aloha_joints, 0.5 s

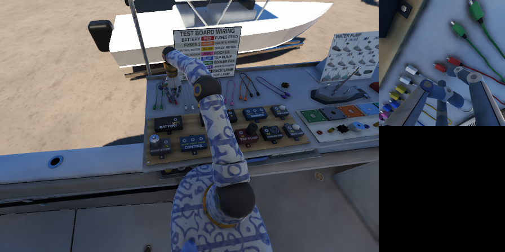R joints -2 61 31 44 -25 83 14, 656 139 52, -7 0 -100, 99 15 -7, 29, tips 0 29 102, 17 10 147, -17 10 147. Torso joints 535. Base. Head -8 55. Camera 11 141 649, 57 -8 -82, -14 -99 0
[-0.030, 1.068, 0.534, 0.775, -0.444, 1.452, 0.245, 0.21, 0.000, 0.029, 0.102, 0.017, 0.010, 0.147, -0.017, 0.010, 0.147, 0.535, 0.000, 0.000, 0.000, -0.141, 0.957]

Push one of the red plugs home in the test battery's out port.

[-0.021, 1.101, 0.519, 0.804, -0.448, 1.407, 0.238, 0.20, 0.000, 0.029, 0.102, 0.017, 0.010, 0.147, -0.017, 0.010, 0.147, 0.535, 0.000, 0.000, 0.000, -0.141, 0.955]
